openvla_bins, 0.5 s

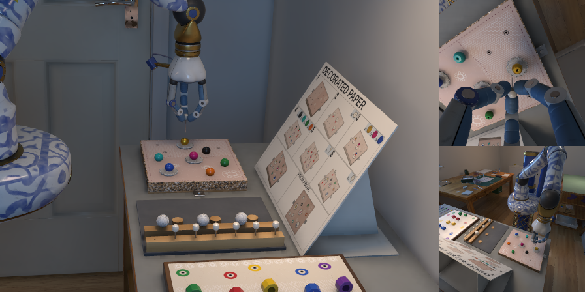R -81 -74 1740, -5 93 37, 77 -20 61, 7, tips 0 -10 146, 10 6 146, -11 6 146. Base. Camera 1474, 5 -93 -37

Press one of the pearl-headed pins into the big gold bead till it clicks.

127 140 140 128 128 128 0 128 128 128 128 128 128 128 128 128 128 128 128
